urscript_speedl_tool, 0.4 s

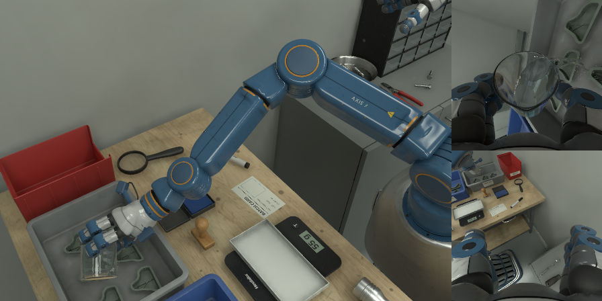R 418 498 1010, -80 59 -8, -6 5 100, 115, tips 0 -72 116, 15 70 117, -15 70 117. L -242 741 509, -79 48 -37, 28 83 48, 62, tips 0 44 116, 16 -42 117, -15 -41 118. Camera 874, 0 69 73, 100 0 0

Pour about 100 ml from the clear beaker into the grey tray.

speedl(in_tool([0.000, 0.000, 0.000, 0.00, 0.00, 0.00]), a=5) # right
rq_move(0) # right
set_thumb([0.000, 0.000, 0.000]) # right
set_index([0.000, 0.000, 0.000]) # right
set_middle([0.000, 0.000, 0.000]) # right
speedl(in_tool([0.002, 0.002, -0.001, 0.08, -0.06, 0.16]), a=5) # left
rq_move(149) # left
set_thumb([0.000, 0.000, 0.000]) # left
set_index([0.000, 0.002, 0.000]) # left
set_middle([-0.005, 0.001, -0.001]) # left
